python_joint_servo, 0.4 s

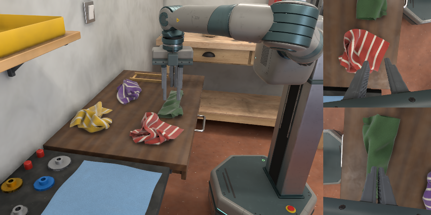R joints 95 5 -87 95 -85 93 13, 532 95 909, 0 0 -100, 98 -21 0, 4. L joints 121 56 -115 109 107 -86 -42, 553 345 962, 0 0 -100, -100 1 0, 36. Torso joints 595. Base. Camera 594 1177 1333, -1 -89 -45, -100 1 1
right.servo_j([1.653, 0.087, -1.511, 1.662, -1.487, 1.625, 0.220])
right.gripper.move(0.004)
left.servo_j([2.120, 0.970, -2.009, 1.902, 1.864, -1.501, -0.725])
left.gripper.move(0.036)
torso.move(0.595)
base.move(0.000, 0.000, 0.000)

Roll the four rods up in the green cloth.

right.servo_j([1.648, 0.110, -1.507, 1.704, -1.487, 1.629, 0.107])
right.gripper.move(0.010)
left.servo_j([2.118, 0.960, -2.013, 1.925, 1.866, -1.484, -0.590])
